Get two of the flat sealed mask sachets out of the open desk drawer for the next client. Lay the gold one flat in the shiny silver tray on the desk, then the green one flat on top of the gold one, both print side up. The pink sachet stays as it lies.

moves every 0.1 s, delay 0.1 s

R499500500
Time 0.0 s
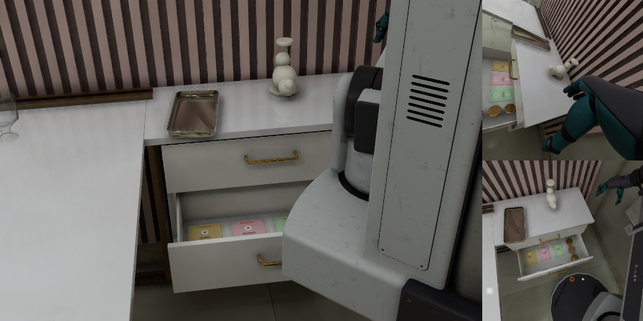C531 R596619582500600500421500561093t515490622i521603619m504605623r487605619l472601598e609573546

R499502500
R499507500e501508500
R499514500e500515500
R498521500e500521499
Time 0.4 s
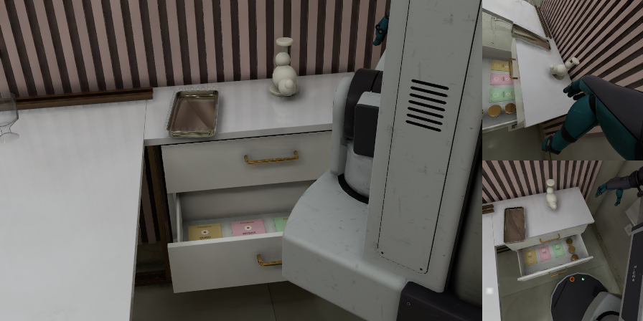C531 R596623582500600500421500561093t515490622i521603619m504605623r487605619l472601598e610577546

R498525501e500524500
R499523501e500522500
R499521500e500521500
R499518499e501519499
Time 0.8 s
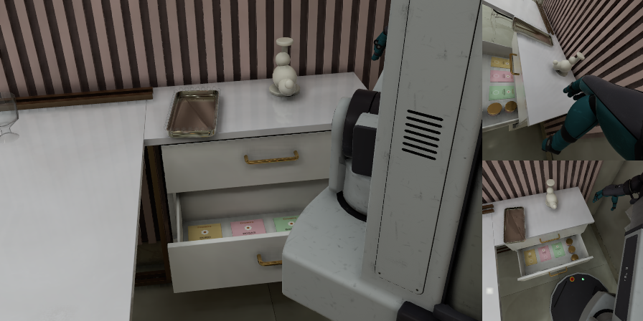C531 R596634582500600500421500561093t515490622i521603619m504605623r487605619l472601598e609587546

R499519500e500520500
R499521500e500522500
R499521500e500521500
R499517500e500518500
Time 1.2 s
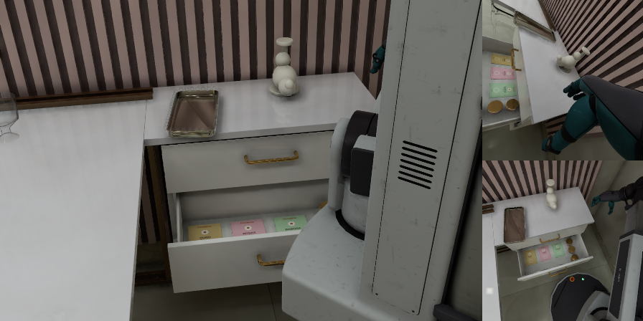C531 R596643582500600500421500561093t515490622i521603619m504605623r487605619l472601598e609596546

R499514500e500515500
R499508500e500510501
hold
hold
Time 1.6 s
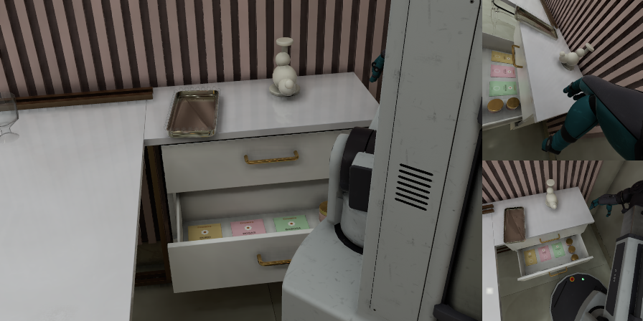C531 R596647582500600500421500561093t515490622i521603619m504605623r487605619l472601598e609600546

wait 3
Rm500499500
Ri498500500m500488501r500493502l500499501
Ri496500500m500458493r500469502l501484506
Ri495500500m501445481r502439484l505455503
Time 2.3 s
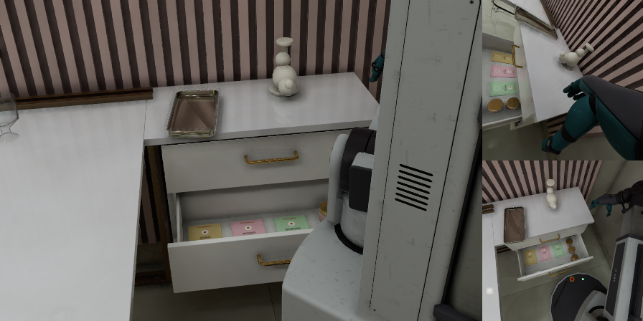C531 R596647582500600500421500561093t515490622i520603619m504598624r487601621l472601599e609600546

Rm502449469r503437461l508440484
Rm502472475r501459460l508451470
Ri499500500r501487476
Rm501495492r501498491l503492483
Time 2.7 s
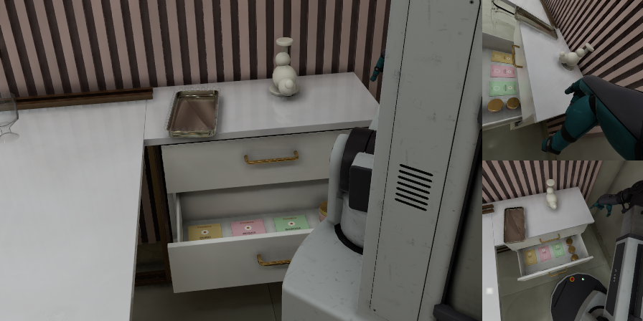C531 R596647582500600500421500561066t515490622i516603619m506540595r490533585l479537583e609600546

Rm500497493r501499495l502497492
R492502499500502499500t500504500i500497501l502498495
R479505496500506497500t500507500i500494502
R465507493499509494500t500510500i500491503m500500499l501500499
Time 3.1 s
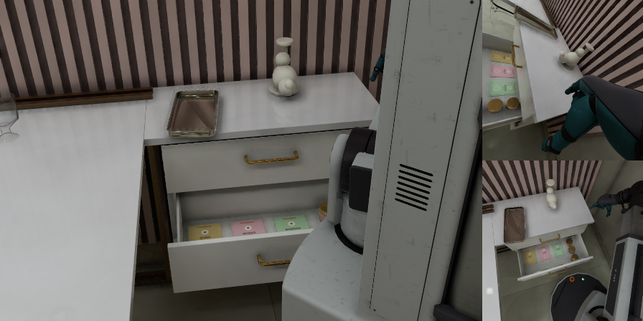C531 R592648581502600500424502565059t515494622i516601619m506536587r491532579l481532571e604601544

R453509490497511492500t500510500i500490503
R447509487496512492500t500510496i499490497
R446509486495511492500t500511489i499490491
R446508485494510492500t501507498i500494499r500499499
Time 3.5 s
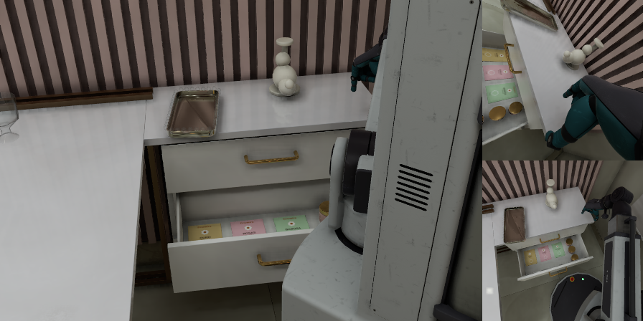C531 R571652576514599492437515576039t515507618i515587619m506536587r491532579l482532571e579602538

R446508483494509492500t500498503i500501500r500500499
R448507482493508492500t499499499i500499496
R449507480492507493500t499502496i500499497
R450508479492507494500t500507496i501496501m500499498r500499498l501500499
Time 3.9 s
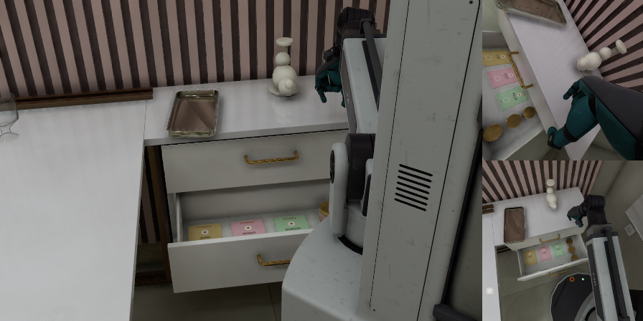C531 R551654569523595481449529581037t515508618i515585616m506536587r491532578l482532570e554603534

R451509478492506495500t500502496i500499498m501500500r500499500l501500500
R450511476491505495500t500501500i500498499
R452513475492505496500t500503500i500495498m500499498r500499497l501500499
R455516475493505497500t500499498i500501497m500500501r500501500l500500501
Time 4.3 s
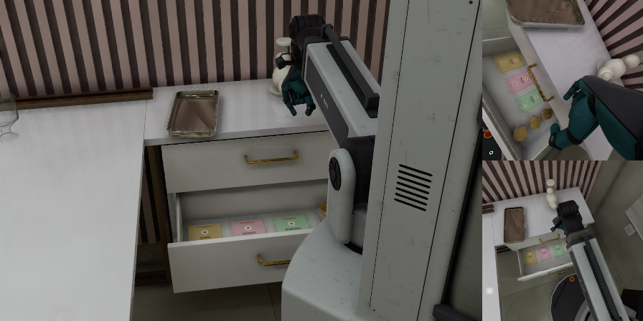C531 R529659559529590467459543581032t515512614i515583615m507536586r491531578l482532570e533606531

R456520475494505498500t500501499i500499500m499500500r500500499l500500501
R457524476495505498500t500497498i500503498m500501502r500501501
R459528478496504499500
R461532480498504500500
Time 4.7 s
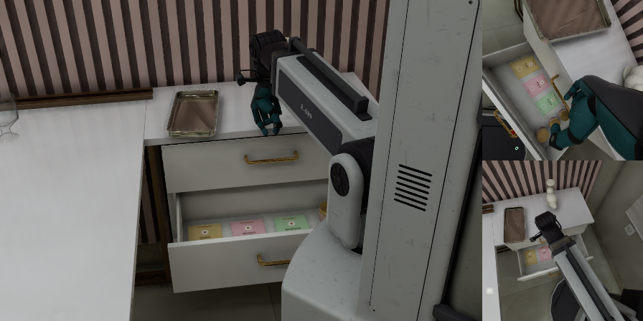C531 R510668548529586457467551580032t515512613i515583613m506536587r492531578l482532570e516614526

R463537482500505501500
R467540486501505502500
R471542490502505503500
R473545493503505503500
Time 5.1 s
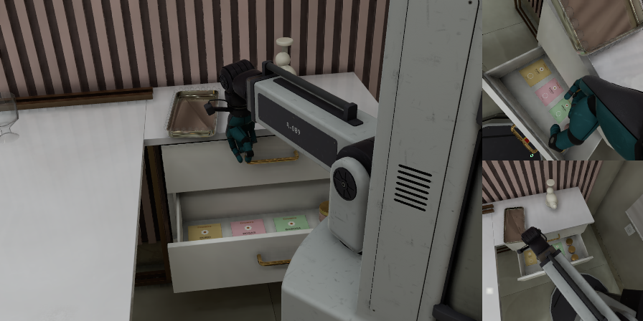C531 R494685541526586456472551582034t515511612i515584613m506536587r492532578l482532570e504628520

R475547494504504503500
R477548497505504504500
R478549499505505504500
R479549500505505504500
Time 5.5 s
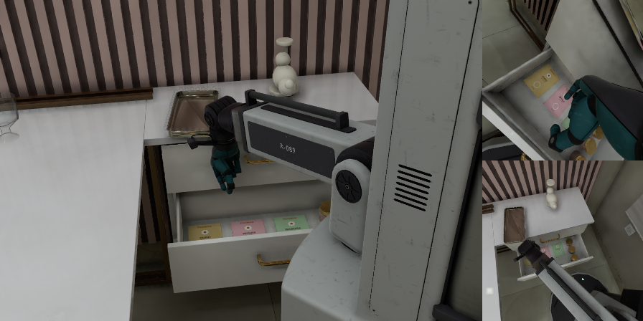C531 R481709539518590460477544587034t515511612i515584612m506536587r492532578l482532570e497646517

R480550502506505504500
R482549506506505504500
R481549509506505504500
R481546516506504504500
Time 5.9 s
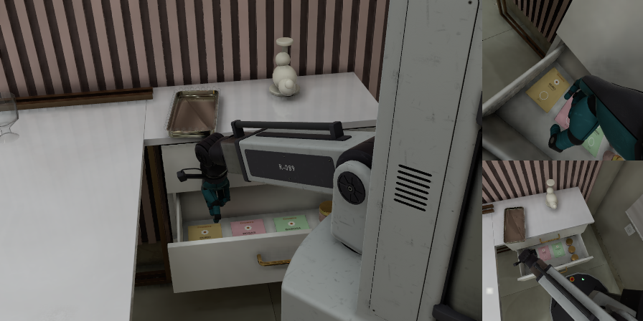C531 R474729541512593466481536591034t515511612i515584612m506536587r492532578l482532570e490665516

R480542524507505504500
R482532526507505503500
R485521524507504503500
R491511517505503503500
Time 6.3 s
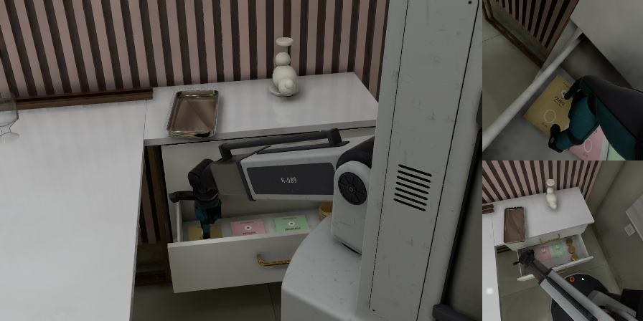C531 R465745551505596474486526595034t515511612i515584612m506536587r492532578l482532570e484679522

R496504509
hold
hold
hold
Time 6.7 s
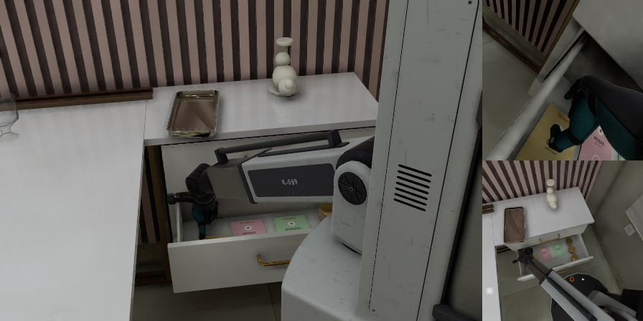C531 R464747554503597477487523596034t515511612i515584612m506536587r492532578l482532570e484681523

hold
R506502504497500499500t500504495i500497495
R512504507494500499500t501508494i501494493
R513504507493500499500t502510494i502491494
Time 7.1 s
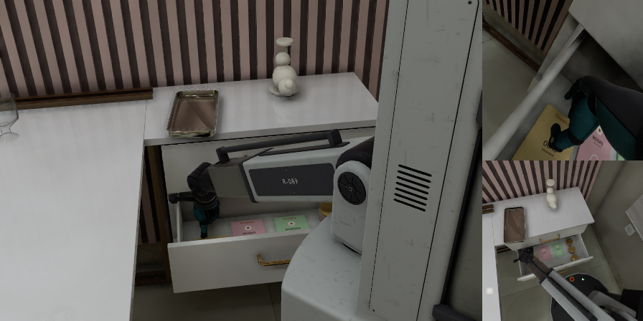C531 R466748556504596473487527595028t515515608i515581608m506536587r492532578l482532570e485681526

R511503505494500499500t502510496i502490497
R507502503t501510497i501490499
Rt501511498i501491499
hold
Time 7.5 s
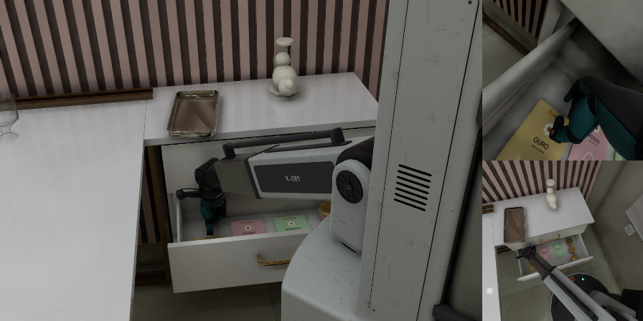C531 R470749557504595468488532594010t517527604i517569605m506536587r492532578l482532570e488681530

Rt500501500i501495499
hold
Rt500499500
Rt500502500i500499500
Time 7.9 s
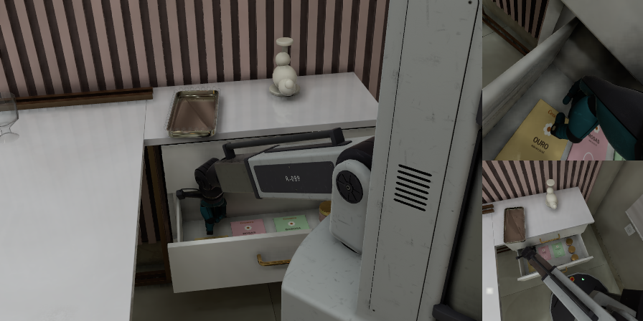C531 R470749557504595468488532594005t517529604i518564605m506536587r492532578l482532570e488681530

Rt500499500i500499500
R501503500499500500500t500502499i500496499m500499498r500499498l501500499
R502509499497500499500t500502500i499500500m499500500r500499500l500501500
R503513497496500499500t500503499i500498499m500500499r500499499
R504514495497500500500t500501501i500502501m500501501r499500500l500500501
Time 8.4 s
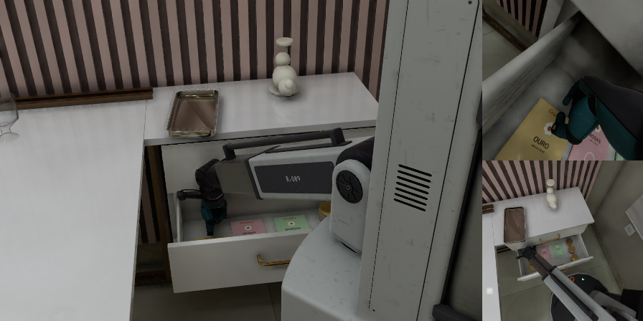C531 R470751556505594465488535593002t517532604i518562604m506536586r492531578l482532570e488684531

R504510490498500500500
R503505484
R502502483498500499500
R501502486i499503502
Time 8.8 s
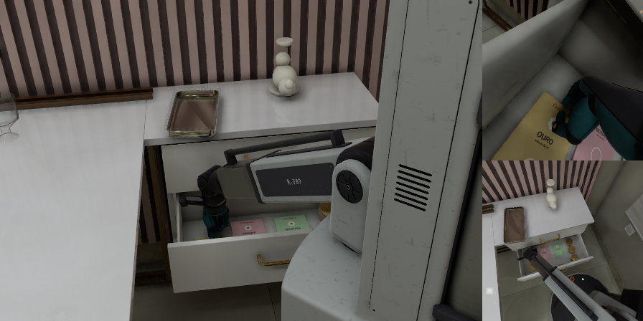C531 R472754551505593463488537592001t517532604i519561603m506537587r491531578l481532570e489685527

R500502491
R499502495499500500500i498504503
hold
Ri498504503
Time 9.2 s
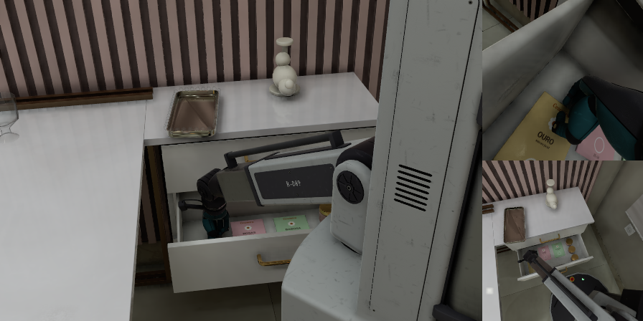C531 R472754548505592462488538592002t517532604i519562603m506537587r491531578l481532570e489685525

Ri498505503
hold
Ri498506504
R500502497
R501502493
R501499492i498506504
R501494494
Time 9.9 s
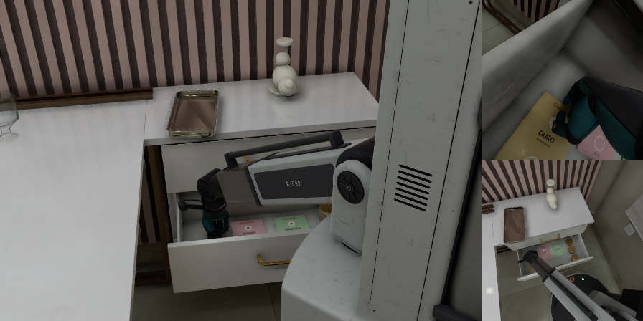C531 R472754546505592462488538592003t517532604i518565605m506537587r491531578l481532570e489684523

R501487496497500500500
R501479497494500502500i500498500
R501472496491500504500i500495499
R502468492488499507500i501493498
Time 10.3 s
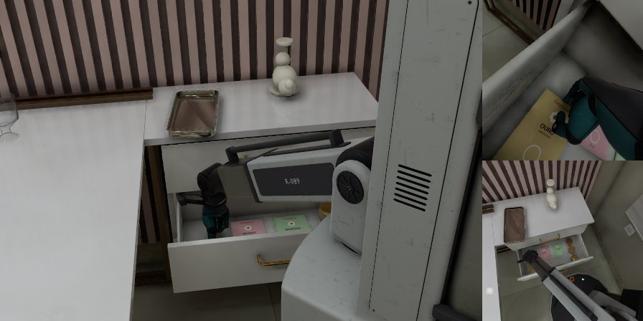C531 R472746544503590457487543589007t517532604i517572609m506537587r491531578l481532570e492676525

R503468487486498509500i501491497
R504469483485498509500i502489496
R504472479484498509500i502487495
R505476474483497509500t500500499i502488496
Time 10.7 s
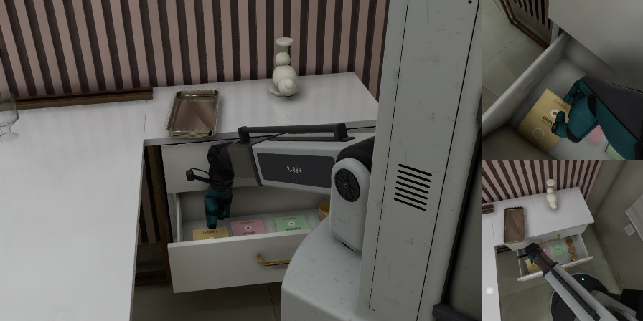C531 R473731539492580441479557579004t517532604i518567605m506537587r491531578l481532570e499665529

R505480471483496508500
R505482471483495506500i500499501
R505486474483494503500i499502503
R504490477484494500500i499504503
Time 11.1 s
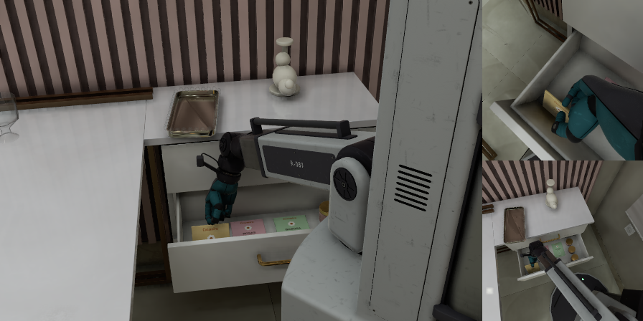C531 R475721525489560421466573560000t517532604i519557602m506537587r491531578l481532570e504663529

R503494481486495499500i499505503
R502499488490497499500i499506503
R500504497497499497500i499505502
R498506508507502495500
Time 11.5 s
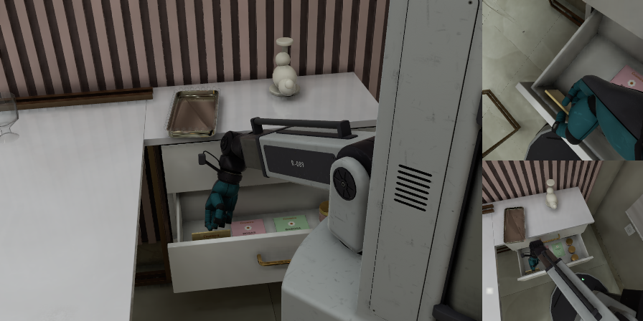C531 R476719519494549413464580548002t517532603i518562605m506537587r491531578l481532570e503664530

R496507515513504493500i500501499
R496508516515504491500i500500499
R496508515516503490500
R496508514515502489500
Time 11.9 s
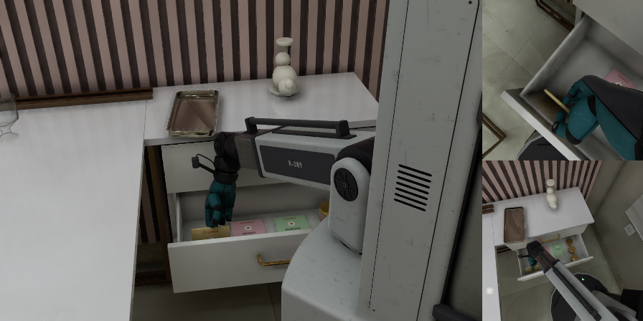C531 R475723525497564424477574563003t517532603i518564605m506537587r491531578l481532570e498662526

R495508512514501489500
R496507511512501490500
R497504508509500493500
hold
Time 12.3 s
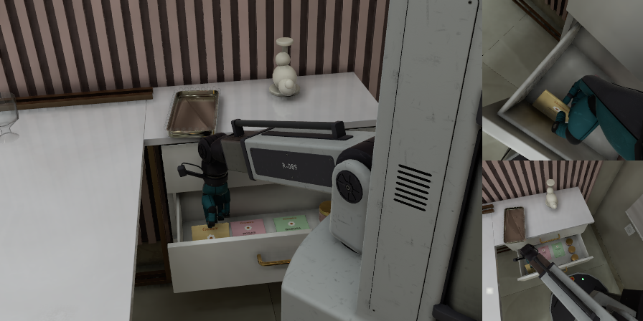C531 R474726531507577437489563577003t517532603i518564605m506537587r491531578l481532570e491661523

hold
hold
R500502500501500500500t500503501i500497500
R500502499t500504500i501495499
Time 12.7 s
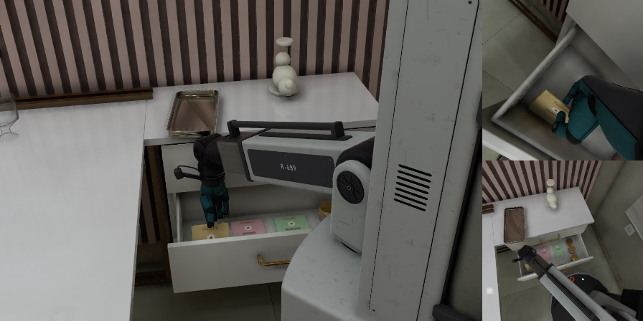C531 R474727531508579440489561579001t517533604i518562605m506537587r491531578l481532570e490662522

R500501499501500500500t500504500
R500501500t500503500i501495499
R500501500501500500500t500502500i500496499
Rt500502500i500496499
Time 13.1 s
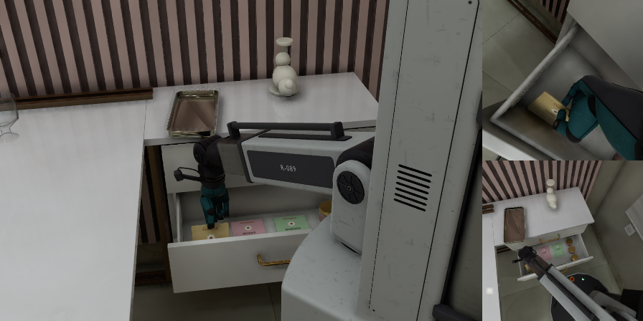C531 R474727531508580441489560579000t517537604i519557604m506537587r491531578l481532570e490662521

R500500500501500500500t500502500i501496499
R500498501502501500500t500503500i500499500
R499490502t500500499i500499499m500499499
R499480503502500501500t501503497i501496497m500498496r501499496l501500497
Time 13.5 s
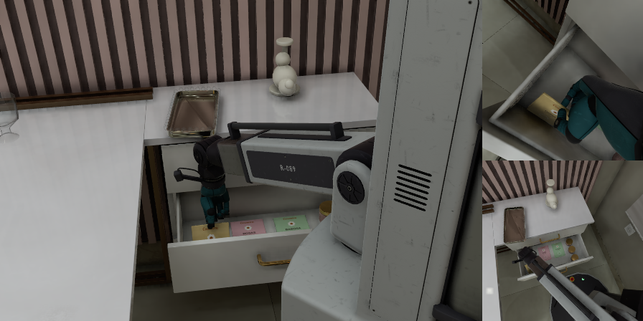C531 R474725531508581442490558581000t517538604i519556604m506537587r491531578l481532570e491660520

R498467503503500501500t501505496i501494496l502499496
R498456503503501500500m500498496r501499496
R497451502502502500500t501506497i501495497m500498496r500499496l502500496
R496449501502502500500m500498496r500499496l502500496
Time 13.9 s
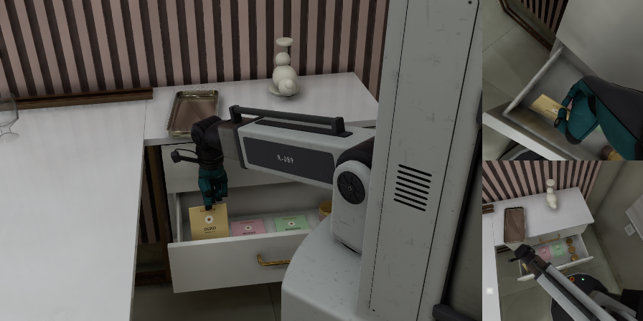C531 R473708533506584446491554584000t518539603i520554602m506534582r492530574l483531566e491645518

R496449499502501500500m500499496r500499496
R496449499501501500500m500499496r500499496l501499496
R495449501500502500500m500499496r500499496l500499496
R495448505499503500500m500499496r500499496
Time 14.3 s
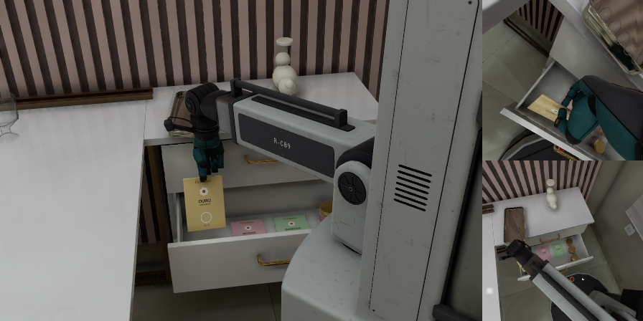C531 R471685533505586449493552585000t518539603i520554602m507533577r492529570l484530561e490626516

R495450510m500499496r500499496l500500498
R494451515498502499500m500499496r500500496l500501498
R494454521497503499500
R494457527497503499500m500500497r500500497
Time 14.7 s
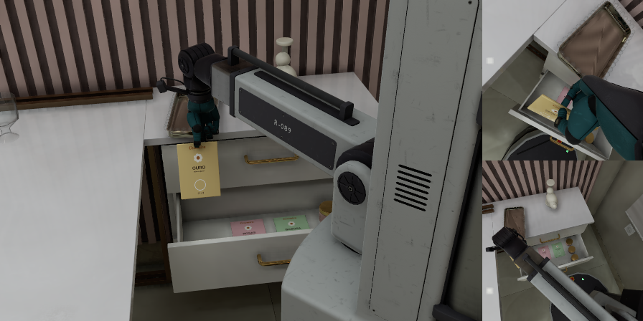C531 R469663539503585447497553585000t518539603i520554602m507531572r492528566l483531557e487608523

R493459532496502499500
R493461535496502499500
R493465537496503500500
R493467539496503500500
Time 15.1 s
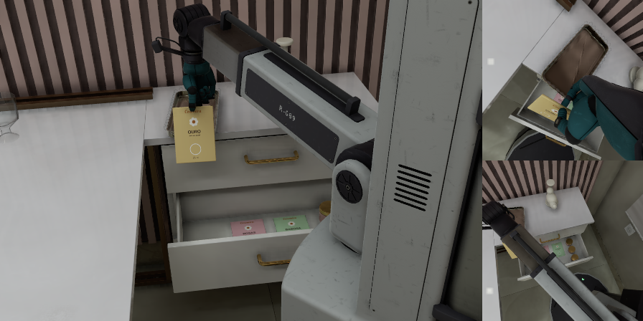C531 R466646554501582442501558582000t518539603i520554602m507532571r492528565l483531557e483594540

R493471542497503499500
R493477543498504498500
R495487535500504498500
R496496526502504498500
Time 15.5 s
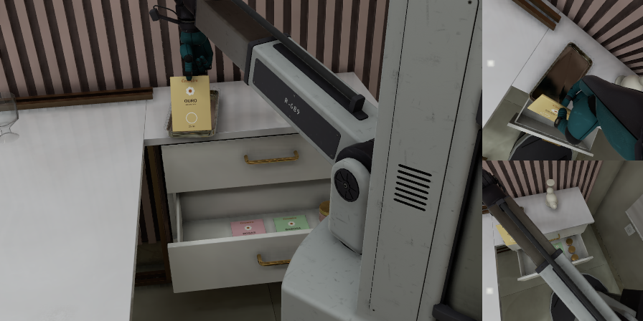C531 R464635572500580440507560580000t518539603i520554602m507532571r492528565l483531557e479585558

R498500515501503499500
R499501505
hold
R500500500501500500500
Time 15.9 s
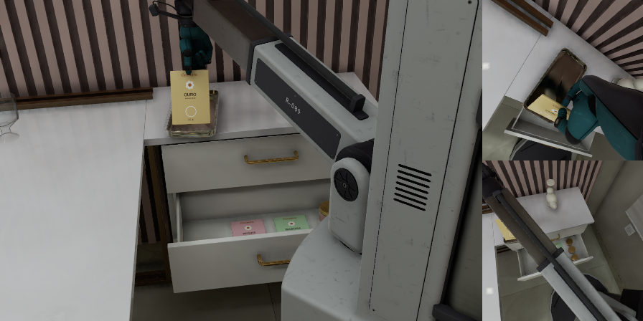C531 R463636575499580440509559580000t518539603i520554602m507532571r492528565l483531557e478584562

hold
hold
R500506504499502500500
R501512507498503500500
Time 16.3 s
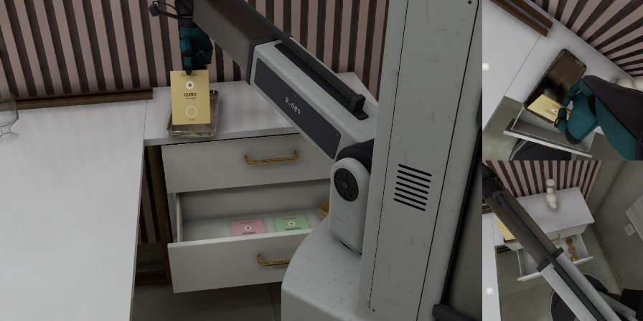C531 R464637575498580441510559580000t518539603i520554602m507532571r492528565l483531557e478585562

R501514505
R500514502
R499511500
R499508500
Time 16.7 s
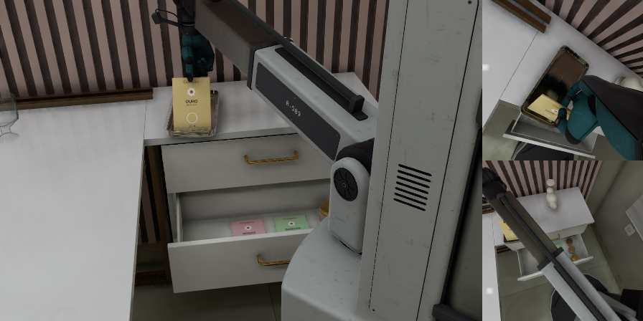C531 R464643576497580440511560579000t518539603i520554602m507532570r492528565l483531557e478590564

hold
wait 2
Rt500503499i500497499
R499501502t501500500i500499500r500500501
R499502504t500499500i500501500r500500501
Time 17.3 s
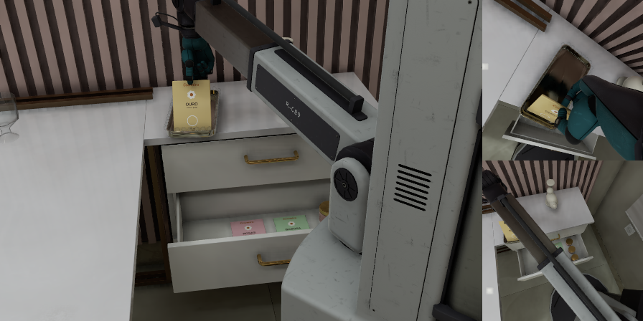C531 R464643576497580440511560579000t518539603i520554603m507532570r492528565l483531557e478591564

R498503507r500500499
R498509509503500501500t500499500i500501500r500500499
R499516511507500501500t500498500i500501500
R499522512510500501500t500494500i500505501m500500501r500500501
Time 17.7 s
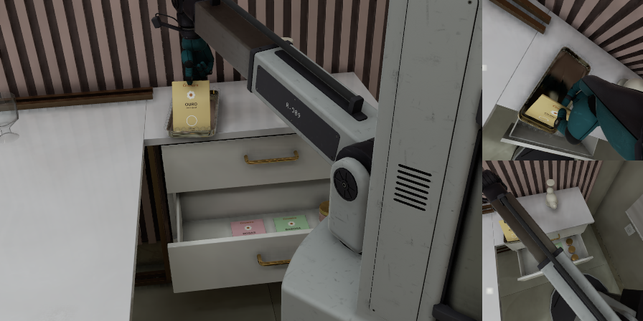C531 R463646580497582442510558581000t518538604i520556603m507532570r492528565l483531557e478595565

R499526512511500501500t500491501i498511501m500502508r499501505l499501504
R500529510509500501500t499489501i498512502m500502509l499500506
R500529508507500501500t499490502i498510501m500502509r499503507l500501510
R500526506505500501500t500495500m500502508r500501504l500500507
